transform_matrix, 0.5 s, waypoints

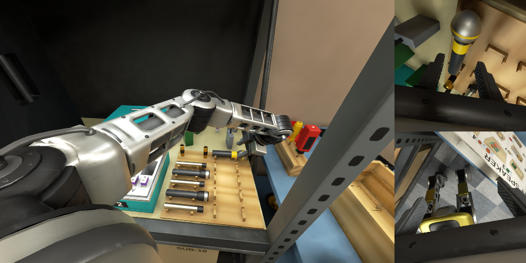R 281 -152 1167, 0 0 -100, 0 -100 0, 110. L 578 255 909, 4 55 -83, -73 -55 -41, 48. Base. Head 43 35. Camera 104 60 1345, 59 56 -58, 68 -73 0
right matrix: 1.000 0.002 0.004 0.281 0.002 -1.000 0.001 -0.152 0.004 -0.001 -1.000 1.167; gripper: 0.110
left matrix: 0.684 -0.728 0.044 0.578 -0.624 -0.553 0.552 0.255 -0.378 -0.406 -0.832 0.909; gripper: 0.048
base: 0.000 0.000 0.000
head: 0.755 0.619

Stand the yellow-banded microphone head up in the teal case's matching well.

right matrix: 1.000 0.001 0.003 0.281 0.001 -1.000 0.001 -0.152 0.003 -0.001 -1.000 1.167
left matrix: 0.682 -0.729 0.056 0.583 -0.632 -0.549 0.547 0.294 -0.368 -0.409 -0.835 0.852
